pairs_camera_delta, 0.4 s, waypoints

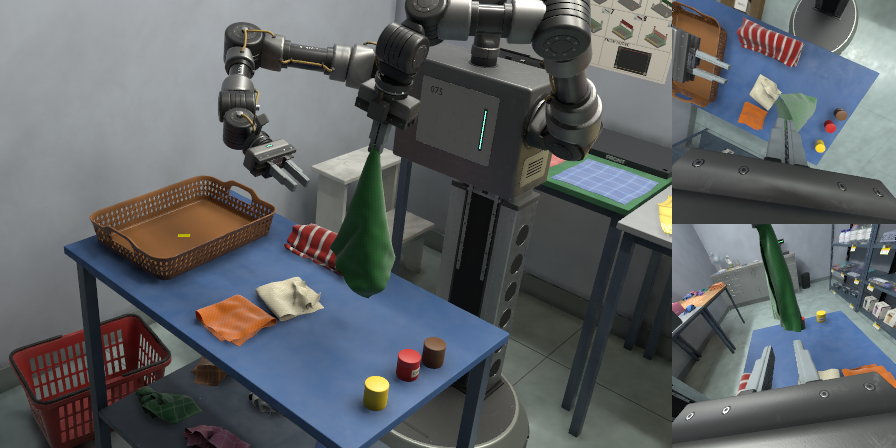R -83 -90 1648, 67 62 -42, -69 30 -67, 28. L 78 -148 1464, -19 78 60, 81 47 -35, 2. Base. Camera 947, 7 -88 -47

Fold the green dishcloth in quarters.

L: position x=+1 y=+0 z=+0 grip=-2 | base forward=+0 left=+0 turn_left=+0.0
